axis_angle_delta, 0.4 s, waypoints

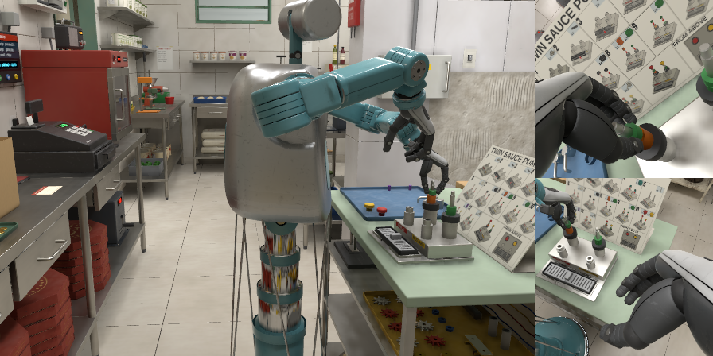R 258 -323 334, -35 43 -83, 94 13 -33, 40, tips 15 19 125, 21 74 125, 4 74 125. L 458 -3 159, -1 0 -100, -99 -13 1, 18, tips 15 -30 125, 24 -62 125, 6 -63 125. Base. Camera -53 -1414 529, 1 97 -23, 100 -1 0

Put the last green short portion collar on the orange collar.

right position: 0.0 0.0 0.0; gripper: 4.0; thumb: 0.0 0.0 0.0; index: 0.0 -0.1 0.0; middle: 0.0 0.0 -0.1
left position: 0.0 0.0 -0.3; gripper: 0.3; thumb: 0.0 -0.7 -0.2; index: 0.0 0.3 -0.1; middle: -0.1 0.5 -0.2
base: 0.0 0.0 0.0
